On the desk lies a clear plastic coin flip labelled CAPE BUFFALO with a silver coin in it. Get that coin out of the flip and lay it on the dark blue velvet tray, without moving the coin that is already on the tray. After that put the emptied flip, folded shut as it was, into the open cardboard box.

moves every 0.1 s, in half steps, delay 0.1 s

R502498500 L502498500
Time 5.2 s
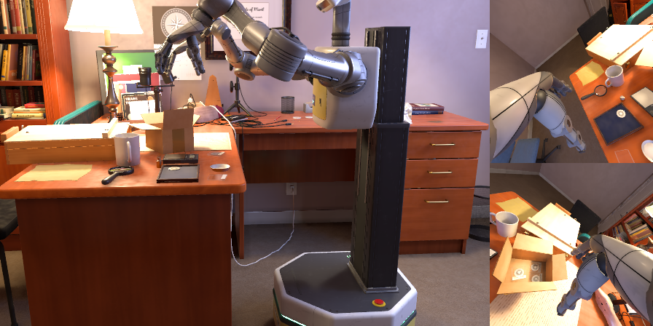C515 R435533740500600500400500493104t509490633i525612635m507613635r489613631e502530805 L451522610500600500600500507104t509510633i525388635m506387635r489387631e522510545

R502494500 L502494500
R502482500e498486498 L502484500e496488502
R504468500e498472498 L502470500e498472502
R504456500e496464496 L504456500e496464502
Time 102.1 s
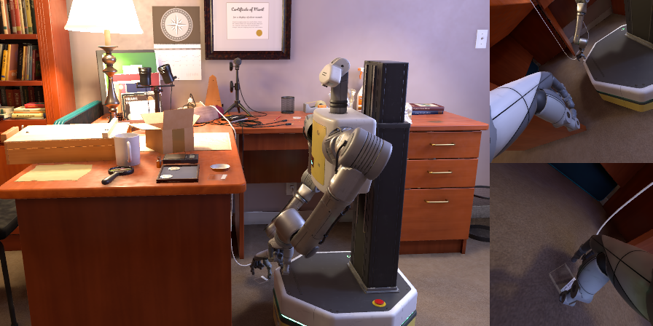C515 R518789795500600503408499539047t511507634i516594635m507547580r489543572e583664797 L528680593500600500524500403000t519457620i521443621m507452570r489454563e571567526

R502498502498398498500 Lt504480490i505517488m500500497r500499497
R498498502498396498500 Lt503487494i504512493r500499497
R502500502498410496500 Lt501493497i502506497m500500497r500499497
R504500500498450496500 Lt500499500i501501500m500499497r500499498
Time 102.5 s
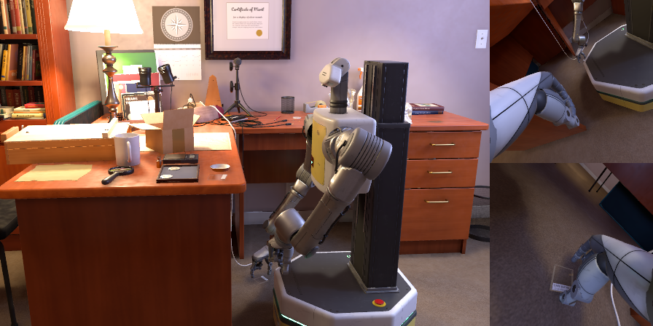C515 R518789795499600502406500465047t511507634i516594635m507547580r489543572e577659803 L528680594500600500524500403000t519455619i520445620m507452568r489454561e571567526

R500502502498484498500 Lt499505502i500495503m500499497r500499498
R498510502 Lt499505501i499495502m500499500r500500501
R500514500 Lm500501504r500501503
Lt501494498i501506497m500501506r500502505
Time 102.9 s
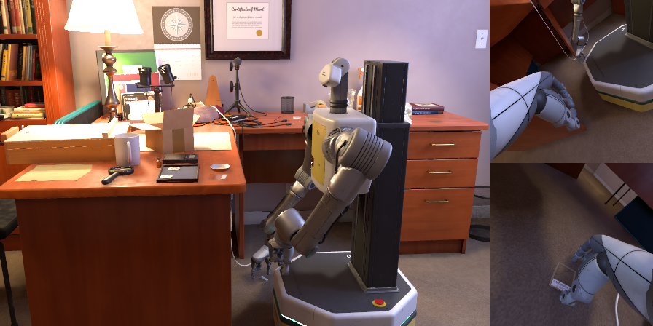C515 R518790795501600501412501452047t511507634i516594635m507547580r489543572e576661801 L528680594500600500524500403000t518459621i520440622m507451566r489453560e571567526

R500502500 Lt504482492i504517490
Lt505473487i505524483m500500501r500500501
Lt504480490i505518488m500500497r500499497
Lt503487494i504512493r500499497
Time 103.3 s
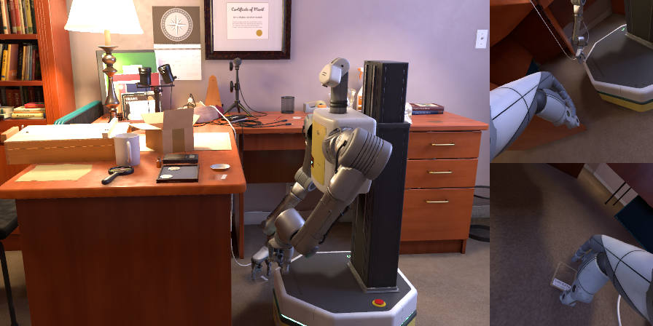C515 R518791795501600501412501452047t511507634i516594635m507547580r489543572e575662799 L528680593500600500524500403000t519455619i520445620m507452571r489454563e571567526

Lt501493497i502506497m500500497r500499497
Lt500499500i501501500m500499497r500499497
Lt499505502i500495503m500499497
Li499495502m500499500r500500501
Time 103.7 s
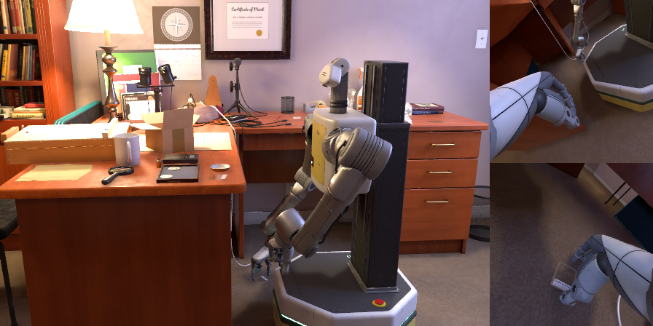C515 R518791795501600501412501452047t511507634i516594635m507547580r489543572e575662799 L528680593500600500524500403000t519456620i521444621m507452566r489453559e571567526

Lm500501504r500501503
Lt501494498i501506497m500501506r500502505
Lt504482492i504517490
Lt506473486i505524483m500500501r500500501
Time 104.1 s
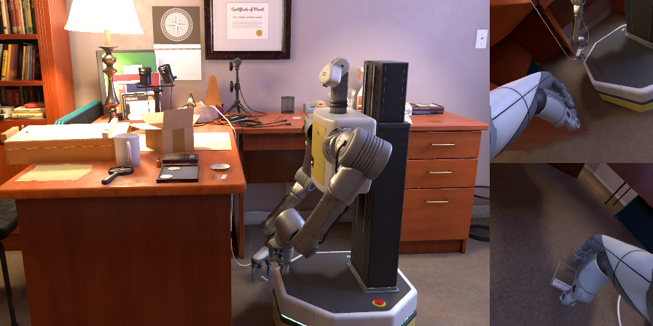C515 R518791795501600501412501452047t511507634i516594635m507547580r489543572e575662799 L528680593500600500524500403000t519457620i521443621m507452570r489454563e571567526

Rt500499500i500499500 Lt504478488i505519486m500499498r500499498
R500500500498500500500t500502500i500495500 Lt503485492i504514491m500500497r500499497
R498500500496498502500t501506500 Lt502491496i503509495m500500497
R498500502498498504500t502509500i500495500 Lt501497499i502503499m500499497r500499497
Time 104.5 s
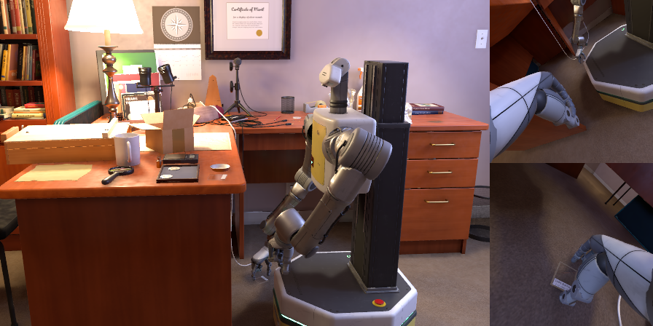C515 R518791795501600500412501452045t512508634i516592635m507547580r489543572e575663799 L528680593500600500524500403000t519455619i520445620m507452569r489454561e571567526

Rt501508500i500495500 Lt500503501i499497502m500499497
Rt500502500i500495500 Lt499506501i494493503
R500500498t500501500 Lt499505501m500501502r500501502
Rt500501500 Lt501495498i500505497m500501505r500502504
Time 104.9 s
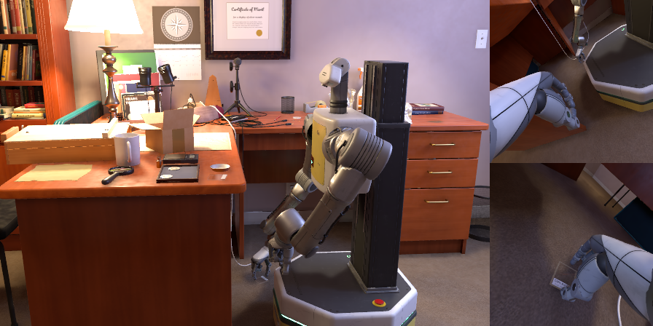C515 R518791795499600500413499451035t513515634i516586635m507547580r489543572e576664798 L528680593500600500524500403000t518459620i521441622m507451566r489453559e571567526

R500500500 Lt504482493i503517490m500501505r500502505
Rt500499500i500498500 Lt506474487i505525483m500500502r500500502
R500502500t500507499i501491499m500500499r500500498 Lt504480490i504518488m500499498r500499498
Rt500501500i499500500m500500501r500500499 Lt503487494i504512493m500500497
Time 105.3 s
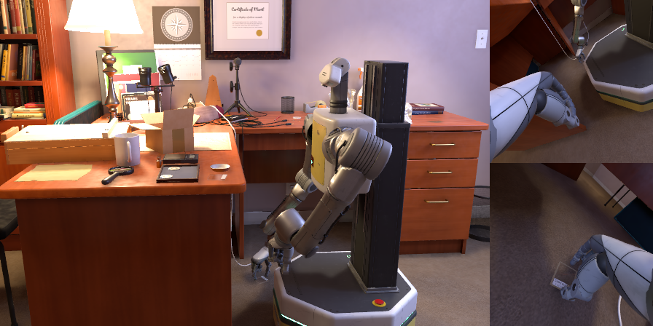C515 R518791795499600500413499451034t513516634i516584635m507547580r489543572e576664797 L528680593500600500524500403000t519455619i520445620m507452570r489455563e571567526

Ri500503500r499500500 Lt501493497i502506497m500500497r500499497
Rr500500501 Lt500499500i501501500m500499497r500499497
Lt499505502i500495503m500499497
Rt500499500i500501500 Li499494502m500499500r500500501
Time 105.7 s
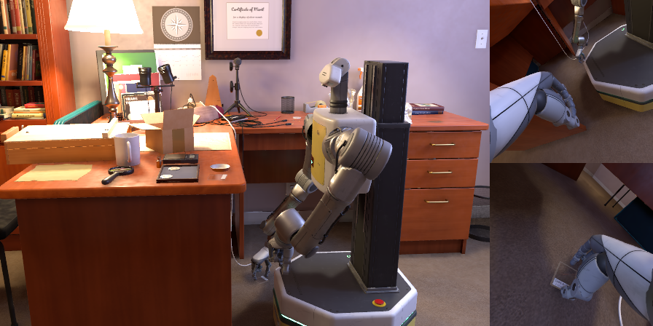C515 R518792795499600500413499451032t513517634i516585635m507547581r489543571e576664797 L528680593500600500524500403000t519456620i521444621m507451566r489453559e571567526

Rt500496500i500504500 Lm500501504r500501503
Lt501494498i501506497m500501506r500502505
R498498502 Lt504482492i504518490
Lt506473486i505525483m500500501r500500501
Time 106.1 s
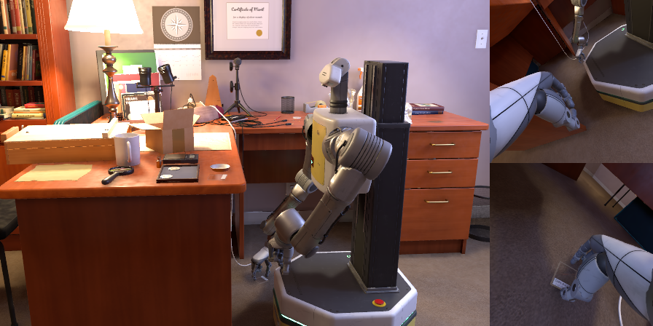C515 R518792795499600500413499451037t513514634i517588635m507547581r489543571e576664797 L528680593500600500524500403000t519457620i521443621m507452570r489455562e571567526

Lt504480490i505518488m500500497r500499497
R500500498 Lt503487494i504512493r500499497
Lt501493497i502506497m500500497r500499497
R500502500 Lt500499500i501501500m500499497r500499498
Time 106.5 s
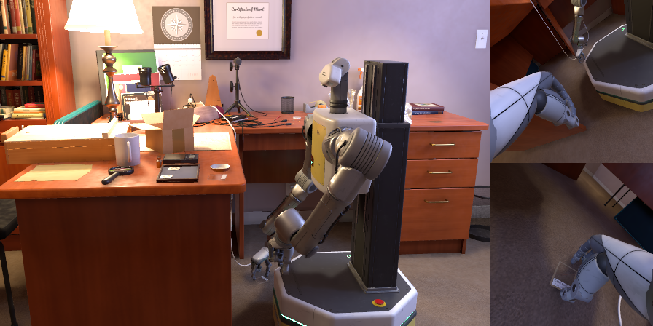C515 R518792795499600500413499451038t512513634i517588635m507547581r489543571e575664797 L528680593500600500524500403000t519455620i520445620m507452568r489454560e571567526

R500504500 Lt499505501i500495502r500499498
R500504500 Lt499505501i499495502m500499500r500500501
R500502500 Lm500501504r500501503
R500502500 Lt501494498i501506497m499501506r500502505
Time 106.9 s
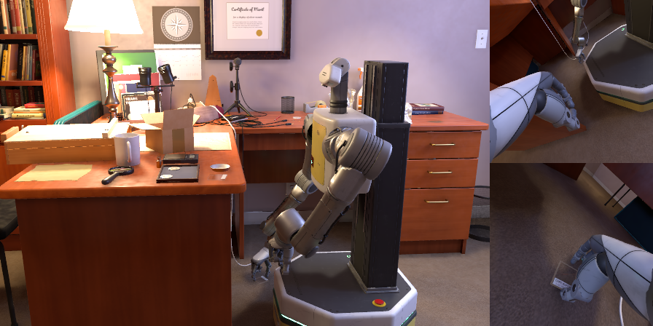C515 R518793795499600500413499451038t512513634i517588635m507547581r489543571e575665796 L528680593500600500524500403000t518460621i520440622m507451566r489453559e571567526

Lt504482492i504517490
Lt505473486i505524483m500500501r500500501
Lt504480490i505517488m500500497r500499497
Lt503487494i504512493r500499497
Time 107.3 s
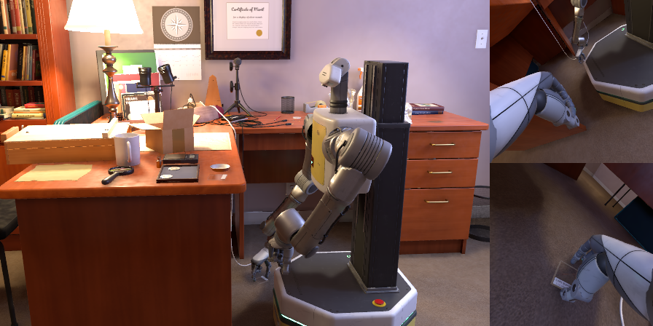C515 R518793795499600500413499451038t512513634i517588635m507547581r489543571e575665795 L528680593500600500524500403000t519455619i520445619m507452571r489454563e571567526

Lt501493497i502506497m500500497r500499497
Lt500499500i501501500m500499497r500499498
Lt499505502i500495503m500499497r500499498
Lt499505502i499495503m500499500r500500501
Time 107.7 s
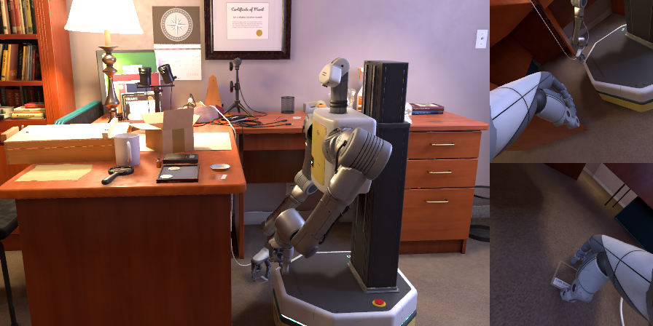C515 R518793795499600500413499451038t512513634i517588635m507547581r489543571e575665795 L528680593500600500524500403000t519456620i521444620m507451566r489453559e571567526

Lm500501504r500501503
Lt502492497i502508496m500501506r500502505
Lt504480490i504519487
Lt506474486i505524482m500500501r500500501
